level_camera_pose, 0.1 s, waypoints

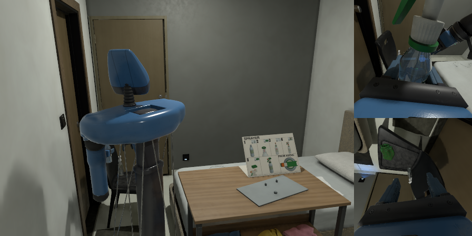R -439 822 2029, -26 88 39, -83 0 -56, 70. L -558 777 1885, 14 17 97, 99 0 -14, 56. Base. Camera 1735, -1 27 96, 100 2 0
R390706757474588539417500444070 L360694721514517597599500486056 B500500500

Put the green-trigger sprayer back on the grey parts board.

L360694721514517597599500486046 B422559462
